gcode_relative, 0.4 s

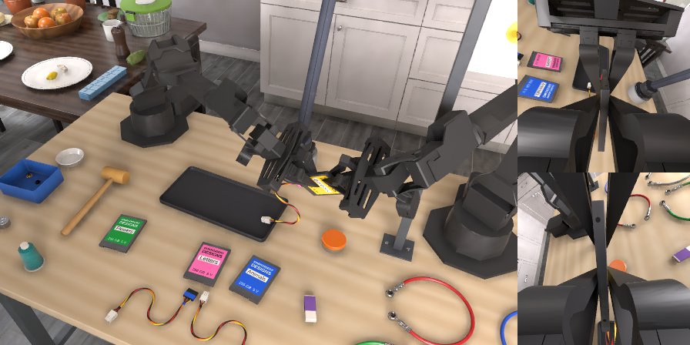R 256 139 993, -30 62 -72, 93 3 -36, 6. L 267 173 1022, -22 -75 -62, -93 -2 37, 6. Camera 852 340 1561, -66 -36 -66, -48 88 0

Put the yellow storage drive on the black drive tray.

T1 G91 G1 X0.4 Y0.3 Z-0.1 A0.1 B-0.1 C0.0 S1.9
T2 G91 G1 X0.0 Y0.0 Z0.0 A0.0 B0.0 C0.0 S42.9
